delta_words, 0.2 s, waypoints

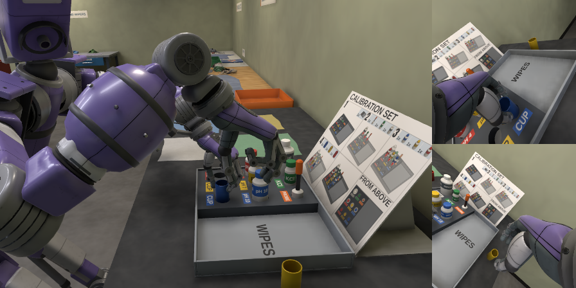R 49 246 495, 0 100 0, 98 0 21, 44, tips 15 17 124, 24 76 125, 6 76 125, -10 40 66. L 4 403 757, 0 100 -3, -93 1 38, 29, tips 16 -24 124, 23 -68 125, 6 -68 125, -10 -43 55. Base. Camera 480, -1 36 93, 100 3 0

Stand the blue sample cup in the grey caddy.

R right 0 ccw 1 close 1t500501500i500500500m500500500r500500500 L down 16 tipaway 0 close 15t501488497i499508498m500504499r500500500 B500500500
